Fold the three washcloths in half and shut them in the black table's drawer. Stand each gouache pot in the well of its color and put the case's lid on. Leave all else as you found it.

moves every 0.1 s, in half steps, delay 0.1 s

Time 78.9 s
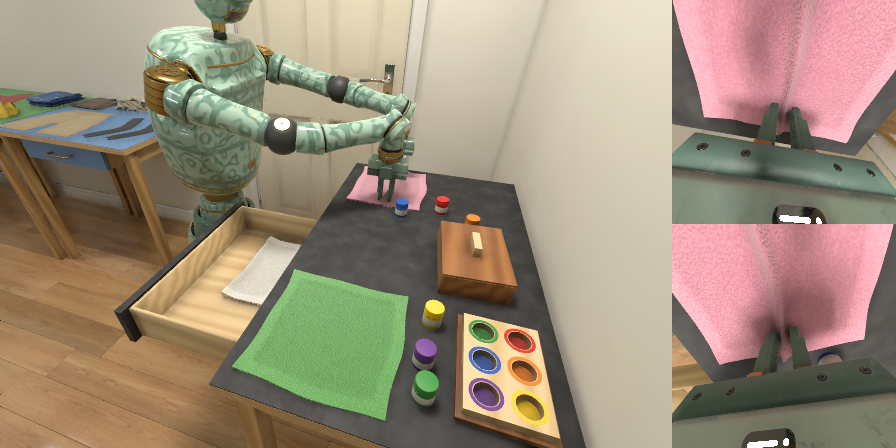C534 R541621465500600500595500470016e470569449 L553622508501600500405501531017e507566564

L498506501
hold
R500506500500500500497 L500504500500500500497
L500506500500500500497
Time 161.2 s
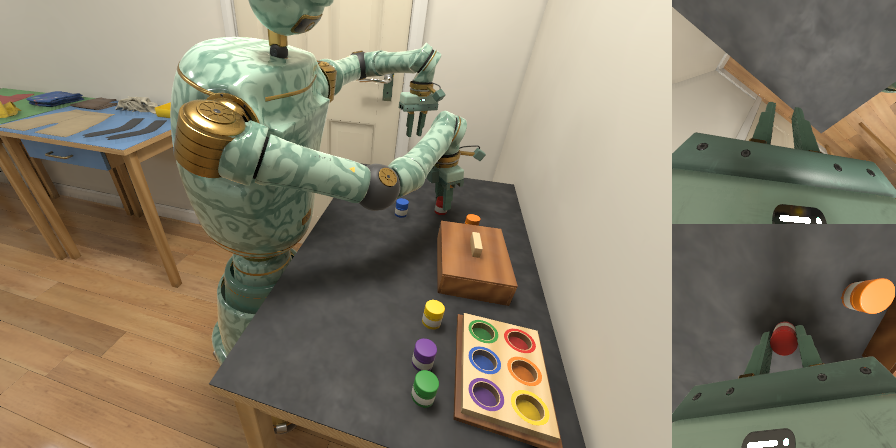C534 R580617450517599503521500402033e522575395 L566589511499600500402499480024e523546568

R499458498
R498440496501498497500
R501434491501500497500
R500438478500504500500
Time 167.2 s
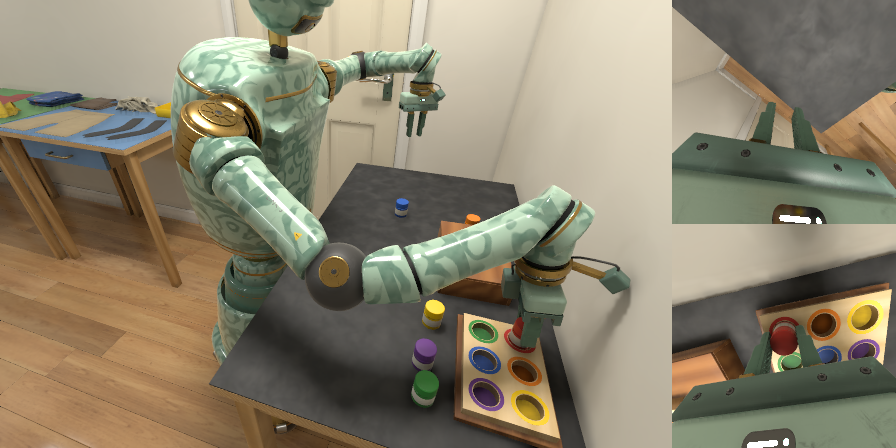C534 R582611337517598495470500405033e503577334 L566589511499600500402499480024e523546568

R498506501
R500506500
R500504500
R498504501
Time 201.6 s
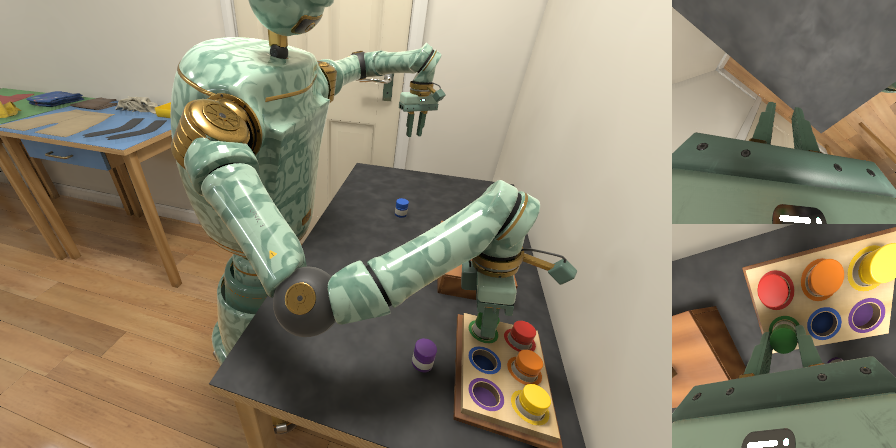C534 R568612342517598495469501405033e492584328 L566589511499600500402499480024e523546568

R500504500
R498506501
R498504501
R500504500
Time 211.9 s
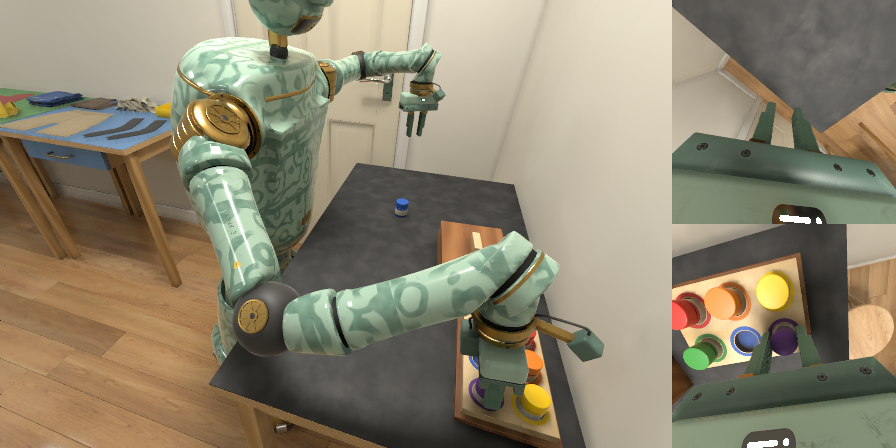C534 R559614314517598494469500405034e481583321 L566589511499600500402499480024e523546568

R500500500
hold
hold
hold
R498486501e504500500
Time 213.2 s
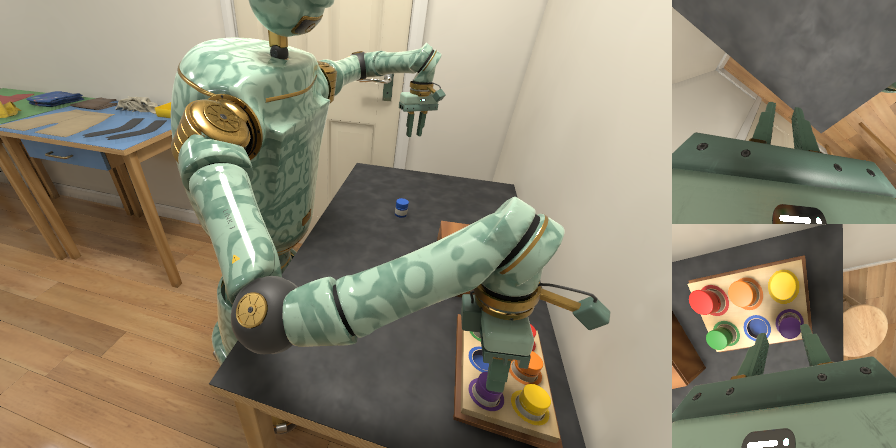C534 R558604320517598495474499404048e481579318 L566589511499600500402499480024e523547568

R482490581500490500500e497498499
R481492590503490501500e503498501
R482494592503490501500e508498503
R485496589502490499500
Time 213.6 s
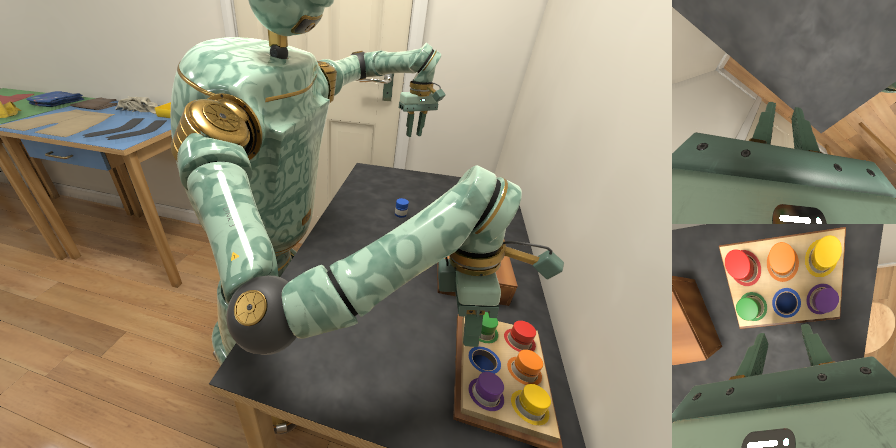C534 R554602335517598496480499402048e481578318 L566589511499600500402499480024e523546568

R488498585502488499503
R490498586503488501500
R493498587501488502500e533500517
R495500587500488500500e536502524
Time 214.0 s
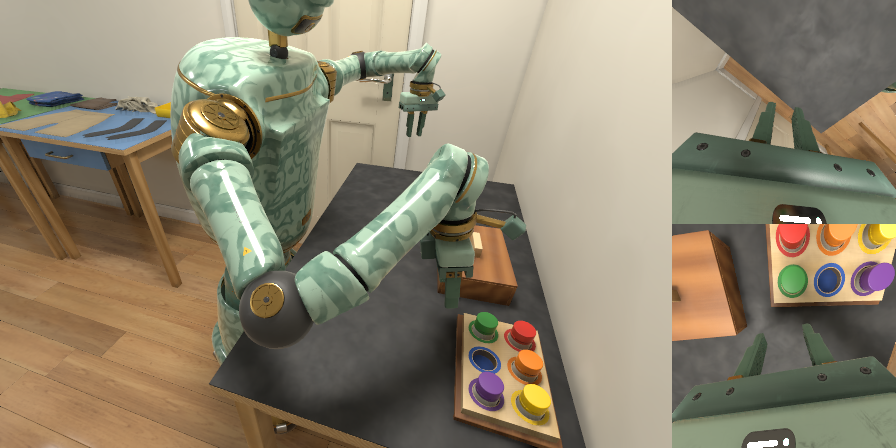C534 R552602356517598498489500401051e486577320 L566589511499600500402499480024e523547568

R494500589502488499500e539502525
R495498591502488499500e542498528
R495498593500486500500e547498535
R497498592500486500500e548496538
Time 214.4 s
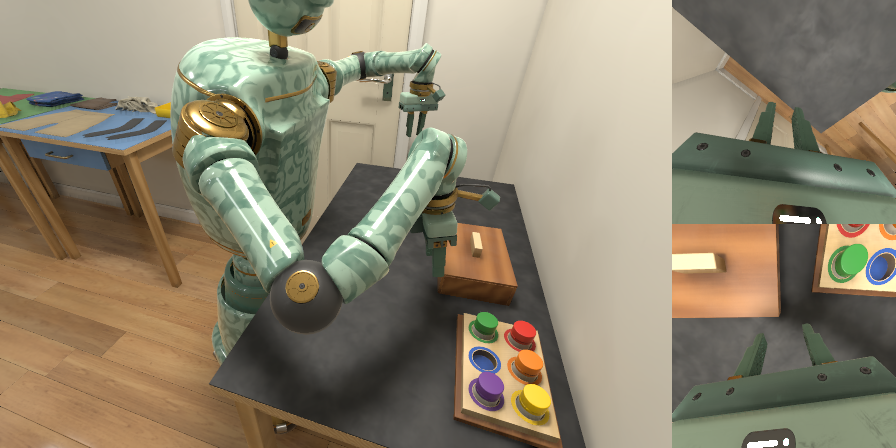C534 R551602372518598499497500400051e493577324 L566589511499600500402499480024e523547568

R497500592503488501500e550498542
R498500594503488501500e550498547
R497498592502488499500e547498552
R497498592502488499500e546498554
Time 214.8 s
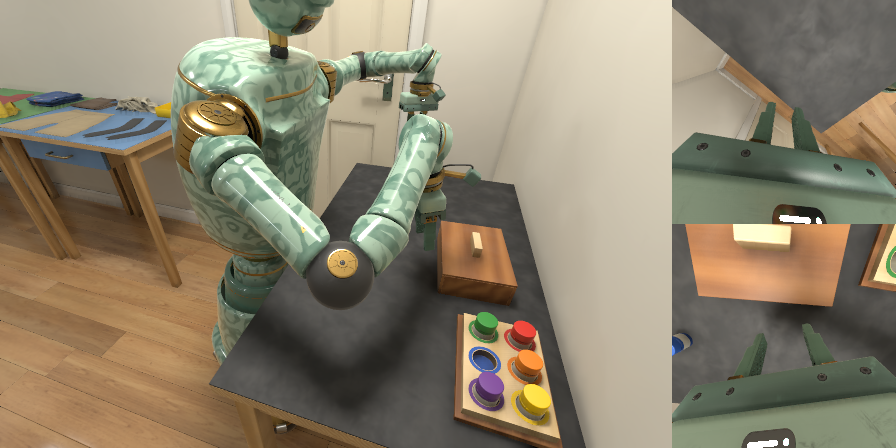C534 R550602392517599501506500400051e503577333 L566589511499600500402499480024e523547568

R497500588502486499500e543500558
R500500584500486500500e541500561
R500498582500488500500e535500563
R499498581502488499500
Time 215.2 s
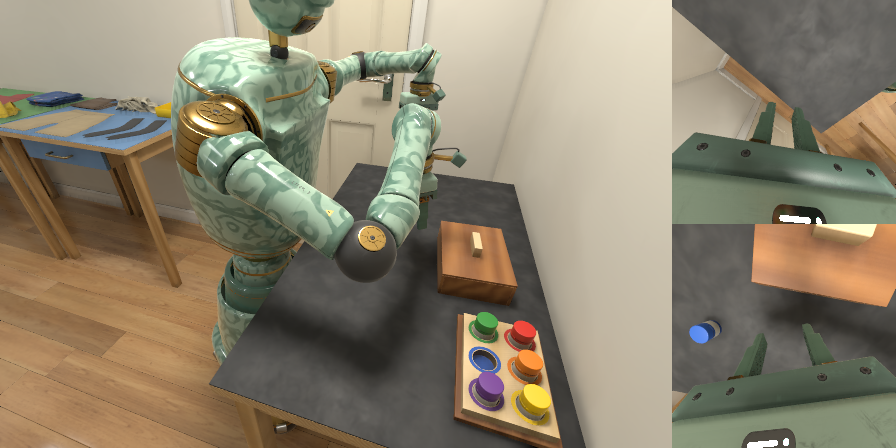C534 R550602413517599502516499401051e515576349 L566589511499600500402499480024e523546568

R499500576502488499500
R500504578502490499500
R501506580502492499500e522508569
R501508580500492500500e515514574
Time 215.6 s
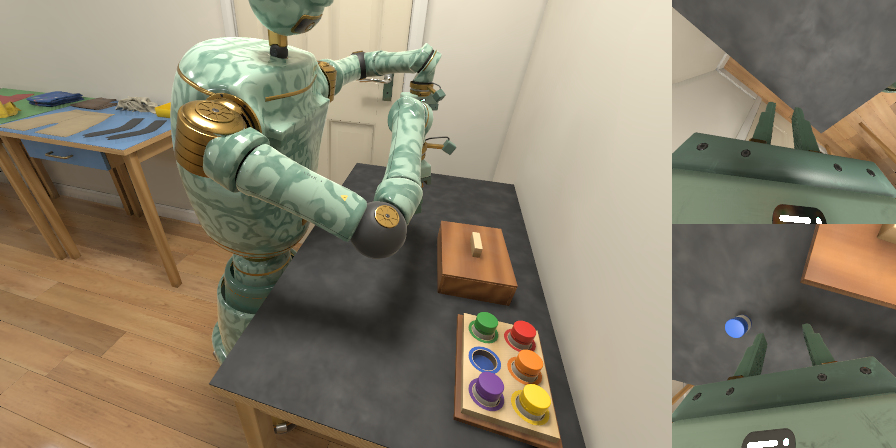C534 R550603427517599504523500403051e519576359 L566589511499600500402499480024e523546568

R500512578500492500500
R501514569502492499500e507506558
R499516555502492499500e507502543
R499518535e503506527
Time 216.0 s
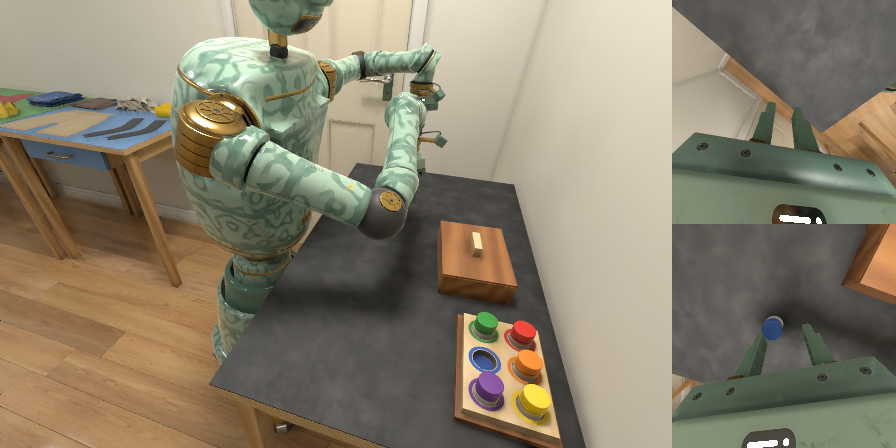C534 R551606442516599505528500404051e522577373 L566589511499600500402499480024e523546568

R499518518502496499500
R499520507
R498524501
R500530500
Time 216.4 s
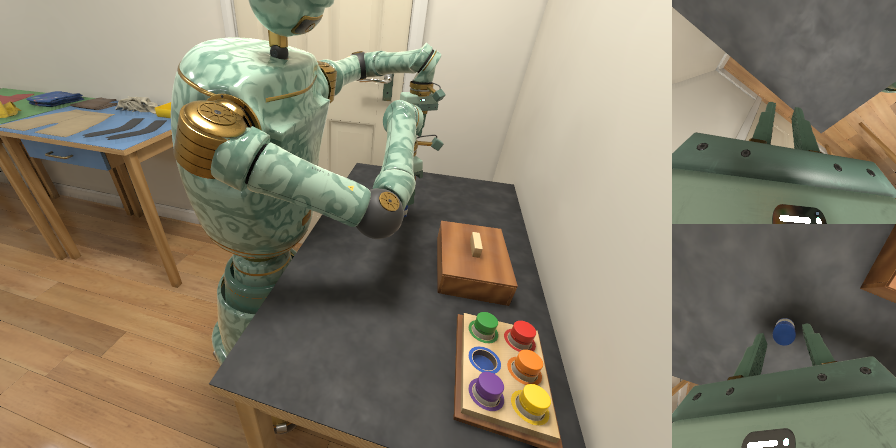C534 R551611446516599506531500405051e521581377 L566589511499600500402499480024e523547568

R500530500
R499524498
R497518499
R498510501
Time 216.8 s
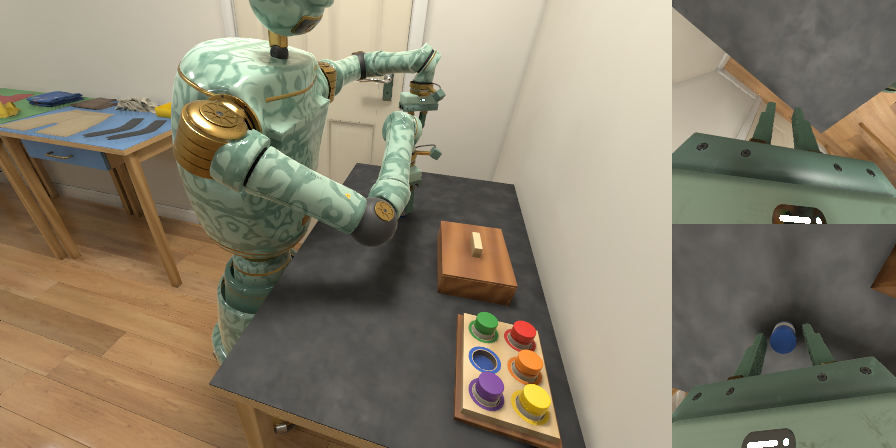C534 R551616446516599506531500405051e519584377 L566589511499600500402499480024e523547568

hold
hold
hold
R498498501500500500495
hold
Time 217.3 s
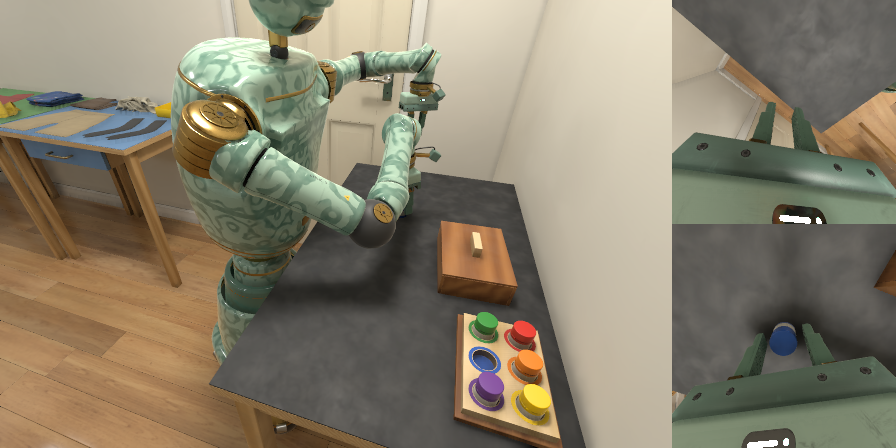C534 R551617446516599506531500405051e518585377 L566589511499600500402499480024e523547568

R499500498499500498495
R499500498
R500500500500500500495
hold
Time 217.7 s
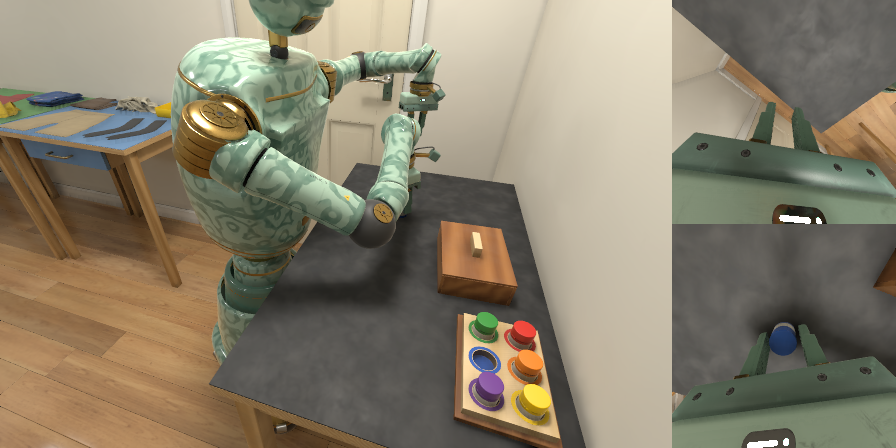C534 R551617446517598505531500405041e518585377 L566589511499600500402499480024e523547568

R498498501500500500495
hold
R499498498500500500495
hold
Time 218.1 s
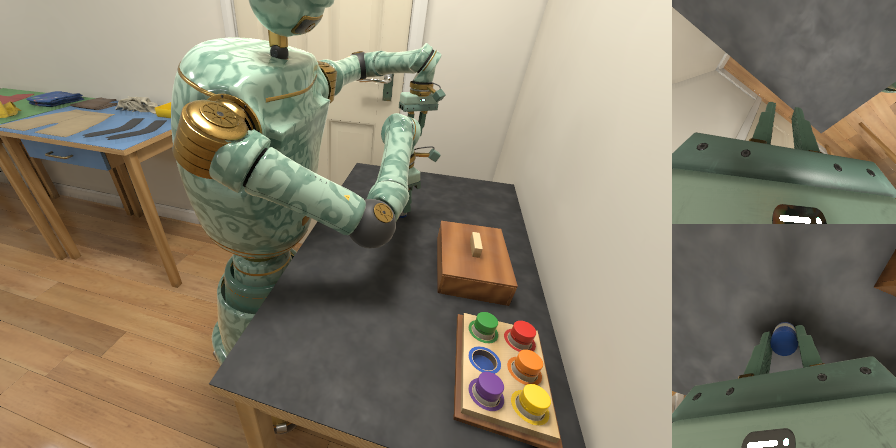C534 R551617446517598505531500405033e519585377 L566589511499600500402499480024e523547568

hold
hold
R500484500e503492503
R499468498e509480501
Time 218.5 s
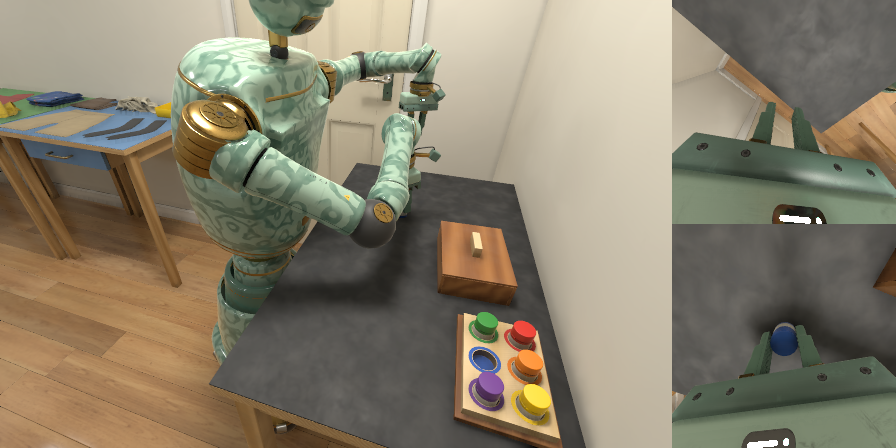C534 R551617446516598505531500405033e519585377 L566589511499600500402499480024e523547568

R499458498500498500500
R500456494
R499460487500502500500
R500466478500506500500
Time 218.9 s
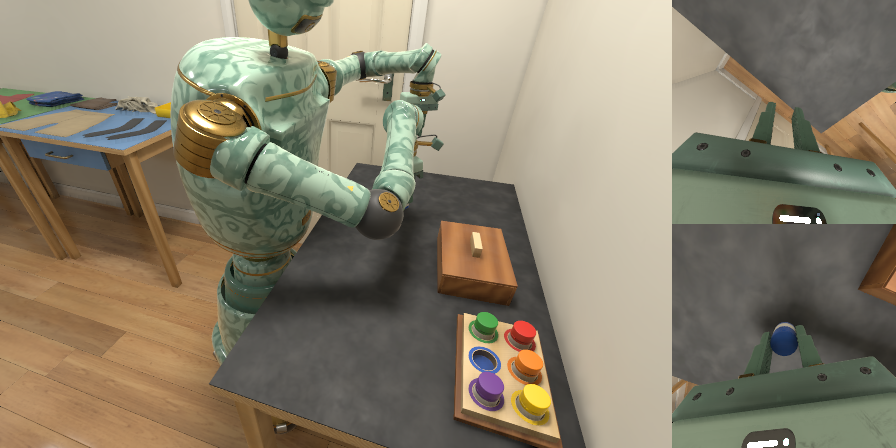C534 R551607445517598505531500405033e522578376 L566589511499600500402499480024e523546568

R497470462500508500500
R495474441500510500500e499478446
R494476422500510500500e491484430
R493480410499510503500e484484420
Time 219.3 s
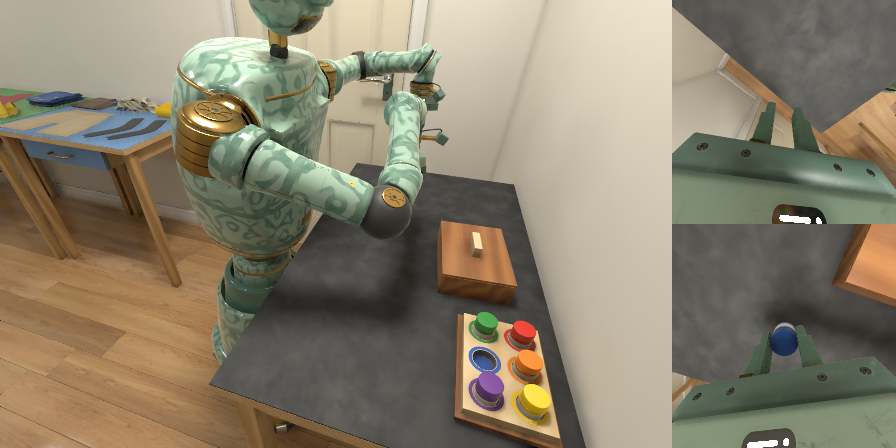C534 R550602433517598505525500403033e522573365 L566589511499600500402499480024e523546568

R494484407498510501500e479484418
R493490405498512501500e473490418
R495494409498514501500e467494425
R495496411498514501500e462496429
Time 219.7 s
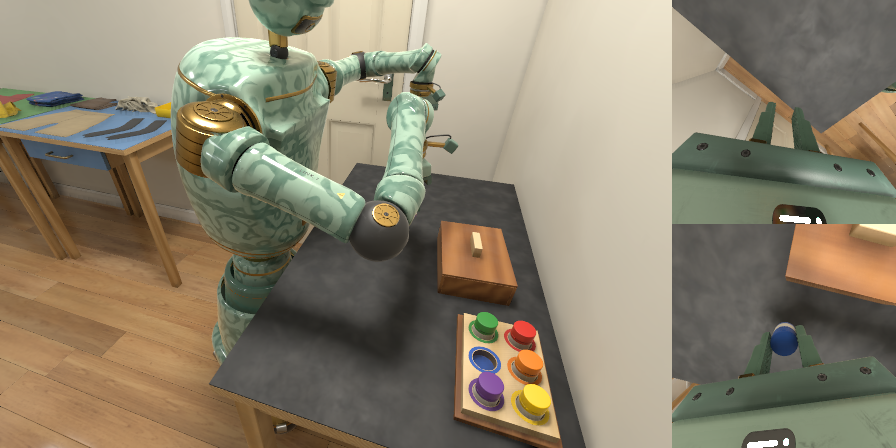C534 R549600416517598503518500402033e518571352 L566589511499600500402499480024e523547568

R495498411498514501500e459498433
R495500409500514500500
R496500406500516500500
R496498406498516501500
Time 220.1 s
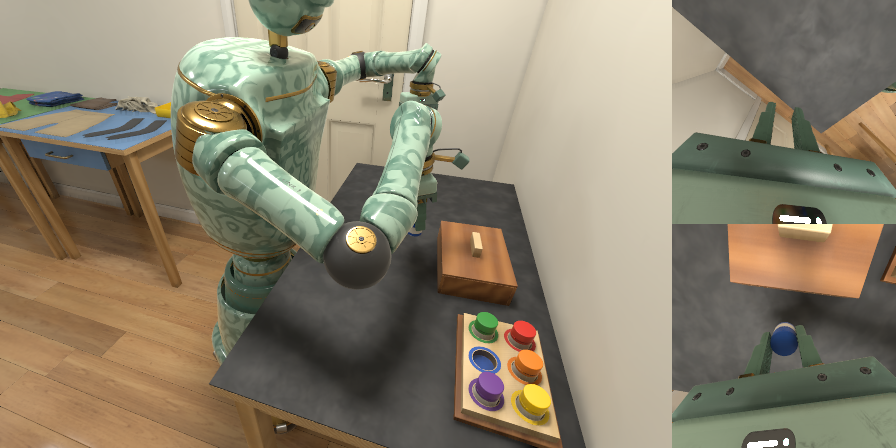C534 R548599395518598502506501400033e506571334 L566589511499600500402499480024e523546568

R497496408498514501500e448500448
R498498408498514501500e446506453
R498500408498516501500e446504458
R501498409498516501500e449498461
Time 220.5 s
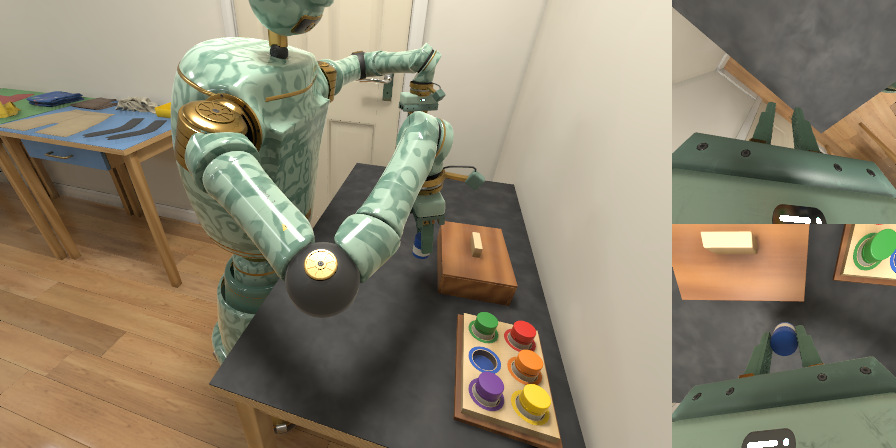C534 R548599378517598500497500400033e498571326 L566589511499600500402499480024e523546568

R503498414500514500500e454500467
R505500418500514500500e459502474
R506500422498514501500e464502480
R510498424498512501500
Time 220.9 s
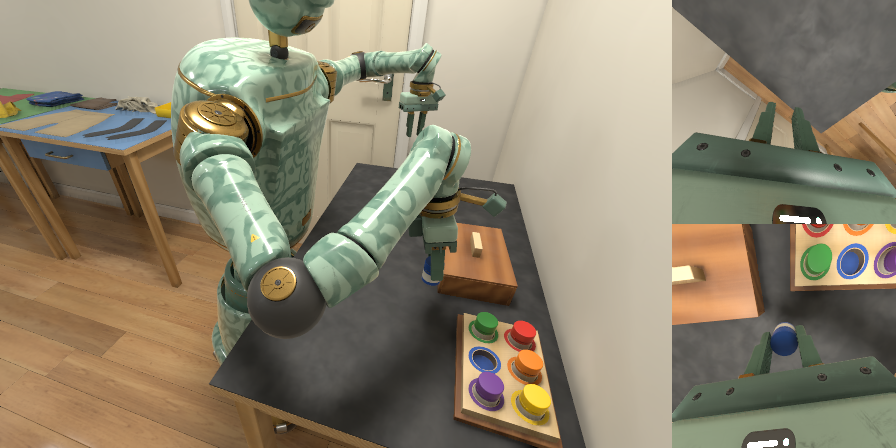C534 R549599360517599498486500401033e487572319 L566589511499600500402499480024e523547568

R517500426500510500500
R523502425499510498500
R528502426497510499500
R529502429498510501500
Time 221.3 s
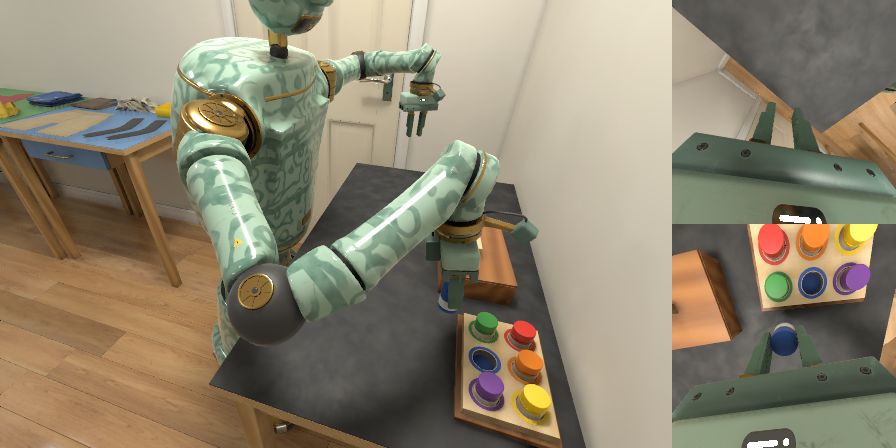C534 R554599342517599496478500403033e482572316 L566589511499600500402499480024e523546568

R529502440500510500500
R530504453499508498500e513512510
R527506467499506498500e516514513
R525510477497504499500
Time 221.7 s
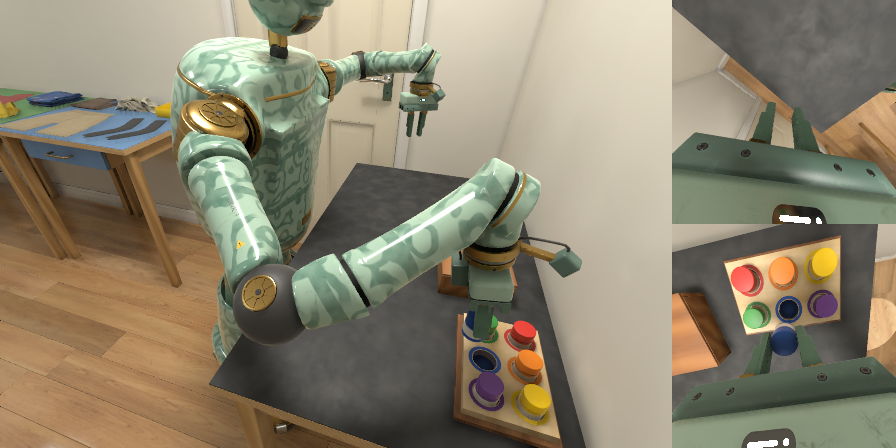C534 R559600332516599496472501404033e484573317 L566589511499600500402499480024e523546568

R522516484497504499500
R519520488
R514518492500502500500
R509514496
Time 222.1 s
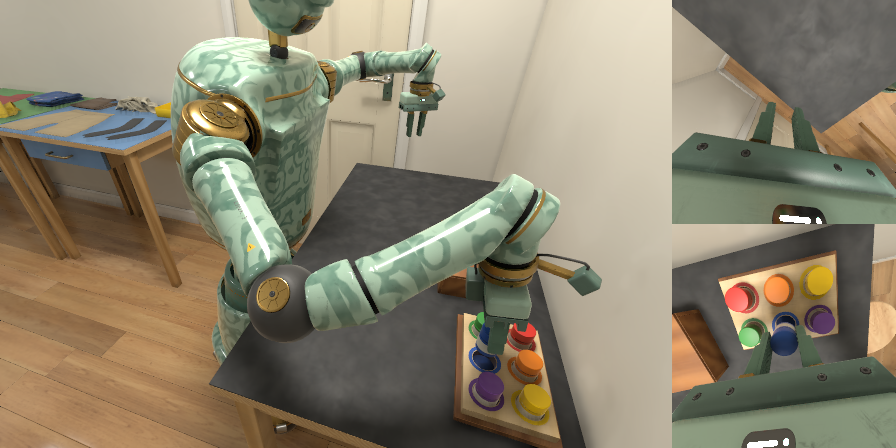C534 R564604328516599495470500405033e487576320 L566589511499600500402499480024e523546568

hold
R500502500
hold
hold
hold
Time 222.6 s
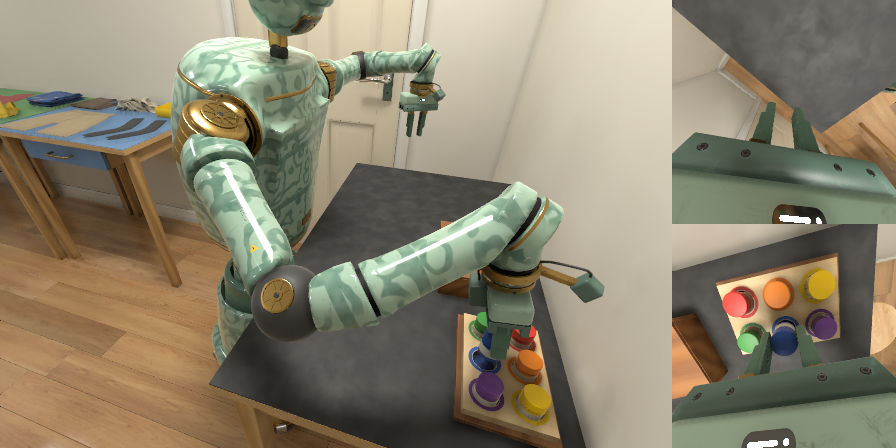C534 R565606328516599495470500405033e488576321 L566589511499600500402499480024e523546568

R498500501
R498502501
R498506501
R496508502
R496508500
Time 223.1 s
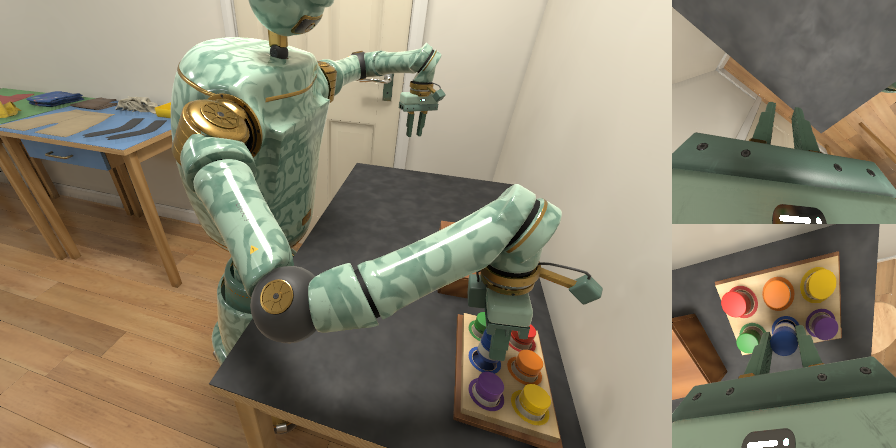C534 R564607328516599495470500405033e487577321 L566589511499600500402499480024e523546568

R497506499
R497506499
R498506501
R498504501
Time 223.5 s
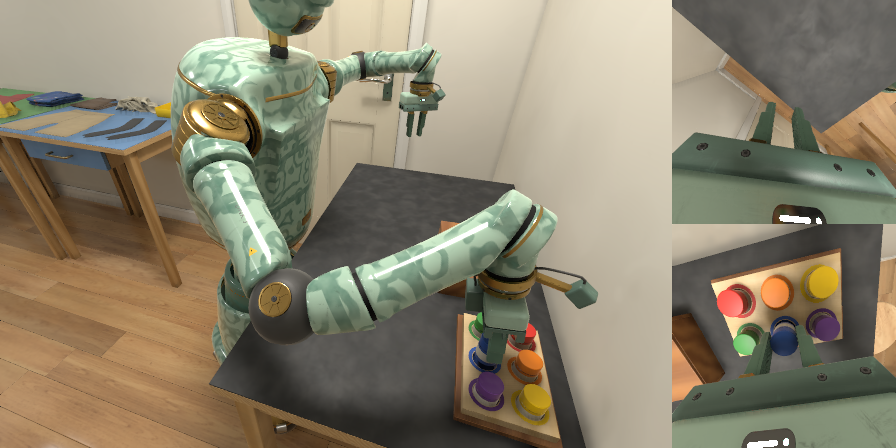C534 R564608328516599495470500405033e487578321 L566589511499600500402499480024e523546568

R500504500
R500504500
R498506501
R498506501
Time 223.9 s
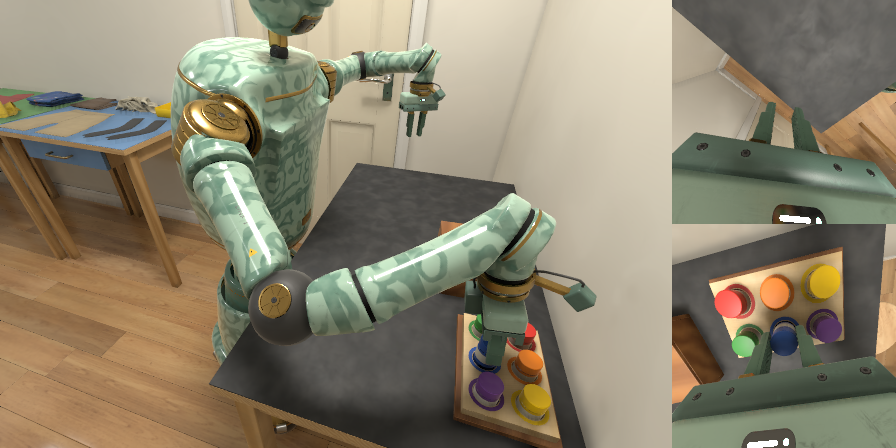C534 R564610328516599495470500405033e486579321 L566589511499600500402499480024e523546568

R498504501
R500504500
R500504500
R498504501
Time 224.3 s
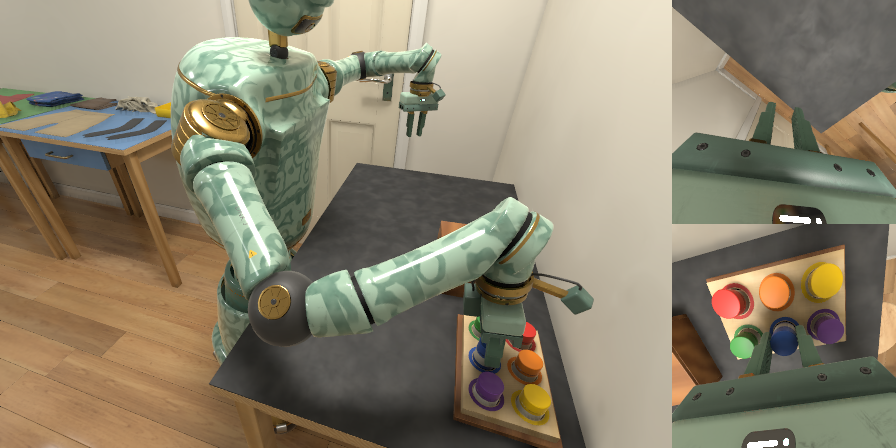C534 R564611328516599495470500405033e486579321 L566589511499600500402499480024e523546568

R498504501
R498506501
R500506500
R500504500
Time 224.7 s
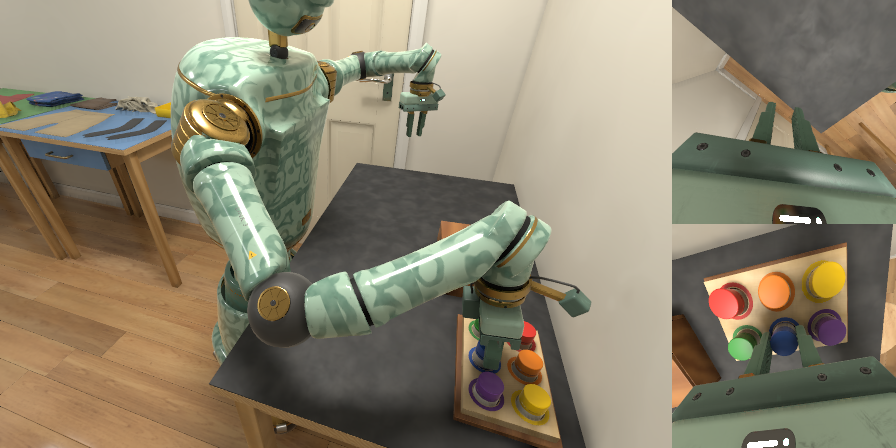C534 R564612328516599495470500405033e486580322 L566589511499600500402499480024e523546568

R498504501
R498506501
R497506499
hold
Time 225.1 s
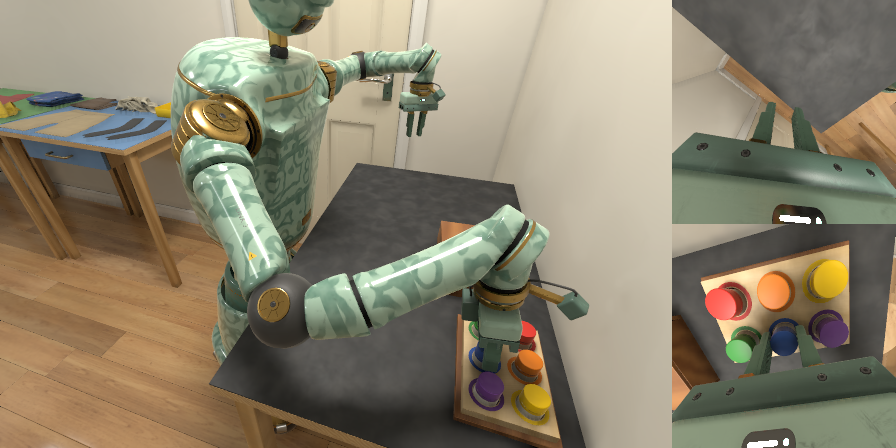C534 R564614328516599495470500405033e486581322 L566589511499600500402499480024e523546568

R498502501
R500502500500500500500
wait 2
R498502501500500500510
hold
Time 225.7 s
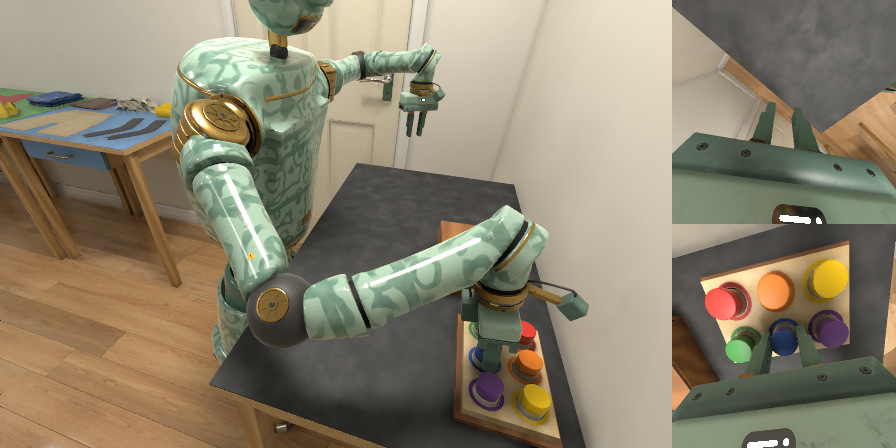C534 R564614328517598495470500405033e485581322 L566589511499600500402499480024e523546568

hold
hold
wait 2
R500486500
R500474500
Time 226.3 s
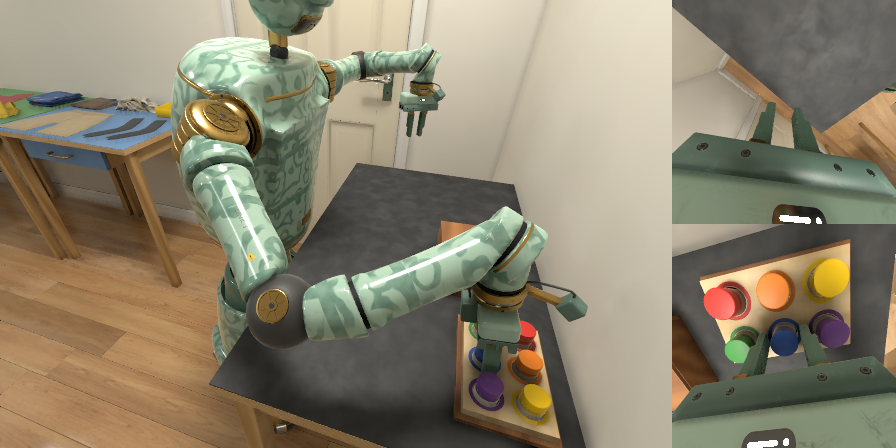C534 R564614328517598495470500405043e485581322 L566589511499600500402499480024e523546568

R500466500
R499464498
R502466499500494500500
R502474504499486503500e510492502
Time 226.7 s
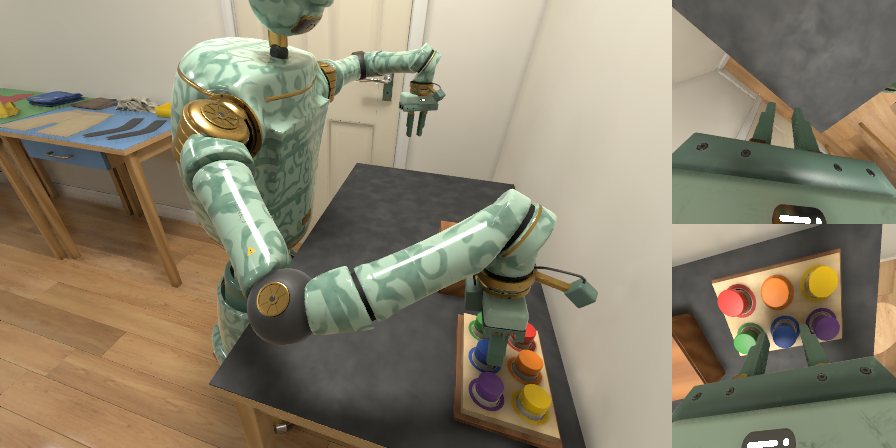C534 R564607328517598495470500405043e486577320 L566589511499600500402499480024e523546568

R502480510499478503500
R504482516502472504497
R506482524502470504500
R508484529500468504500
